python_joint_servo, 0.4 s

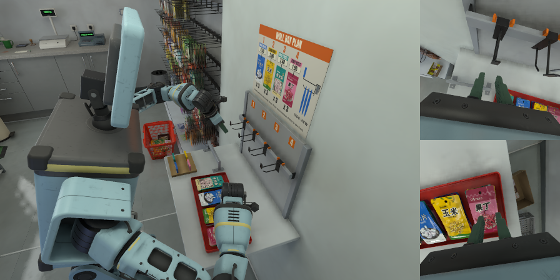R joints 80 41 -75 113 68 -94 -108, 422 -169 880, 0 1 -100, -6 -100 -1, 25. L joints 101 53 -75 115 60 -84 -120, 551 254 1051, 54 1 -84, 1 -100 -1, 24. Torso joints 462. Base. Camera 207 -622 1674, 24 77 -59, 96 -29 0
right.servo_j([1.399, 0.709, -1.302, 1.973, 1.195, -1.641, -1.883])
right.gripper.move(0.025)
left.servo_j([1.767, 0.929, -1.315, 2.003, 1.056, -1.460, -2.088])
left.gripper.move(0.024)
torso.move(0.462)
base.move(0.000, 0.000, 0.000)

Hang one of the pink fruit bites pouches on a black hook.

right.servo_j([1.293, 0.811, -1.255, 1.975, 1.193, -1.439, -1.948])
